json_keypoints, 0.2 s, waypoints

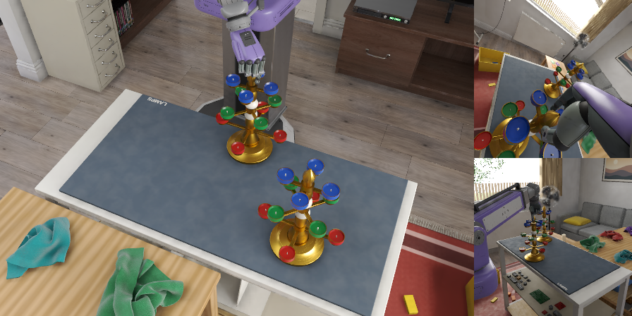R 509 374 312, 0 -2 -100, 49 87 -1, 14, tips 15 23 121, 15 72 123, 7 34 79, -8 30 73, -18 31 64. Base. Camera 1417 889 1163, -55 -35 -76, -53 85 0
{"arm": {"points": [509.2, 376.1, 431.7, 500.8, 359.1, 312.0, 517.7, 389.0, 311.5], "thumb": [14.7, 23.4, 121.4], "index": [15.3, 71.5, 122.8], "middle": [7.0, 33.8, 79.2], "ring": [-8.4, 30.3, 72.7], "little": [-17.7, 31.1, 64.1]}, "base": [0.0, 0.0, 0.000]}

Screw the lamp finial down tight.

{"arm": {"points": [510.7, 374.3, 432.1, 511.4, 356.1, 312.1, 509.2, 391.6, 312.0], "thumb": [14.8, 23.0, 121.5], "index": [15.2, 71.5, 122.7], "middle": [6.0, 35.8, 86.2], "ring": [-8.4, 31.3, 75.7], "little": [-17.7, 33.1, 68.1]}, "base": [0.0, -0.4, 0.000]}
